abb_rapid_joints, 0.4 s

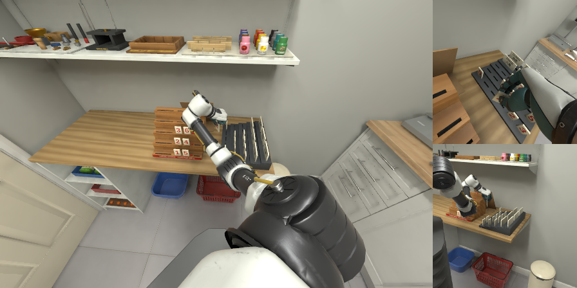R joints 36 22 74 -25 -102 95, 507 -524 183, 23 -14 -96, -34 -94 6, 2, tips 15 38 124, 24 55 125, 6 55 125, -10 41 58, -21 41 52. Torso joints 441. Base. Head -45 46. Camera 50 -62 686, 49 -49 -72, -70 -71 0
MoveAbsJ [35.6,22.2,74.3,-24.7,-102.2,95.2], vmax, fine, tool0;
g_MoveTo 1.6;
Set_thumb [14.6,38.4,123.7];
Set_index [24.3,54.6,125.4];
Set_middle [6.3,55.3,124.8];
Set_ring [-9.6,40.5,57.6];
Set_little [-21.5,40.8,52.5];
Set_torso [441.4];
Set_base [0.0,0.0,0.0];
Set_head [-44.8,45.7];

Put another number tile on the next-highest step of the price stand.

MoveAbsJ [42.6,20.3,77.4,-17.7,-93.5,68.9], vmax, fine, tool0;
g_MoveTo 0.5;
Set_thumb [15.8,48.7,120.0];
Set_index [22.8,48.4,123.1];
Set_middle [5.9,50.4,122.4];
Set_ring [-10.1,43.0,55.7];
Set_little [-21.4,41.6,51.1];
Set_base [0.0,-0.1,0.0];
Set_head [-44.6,45.7];
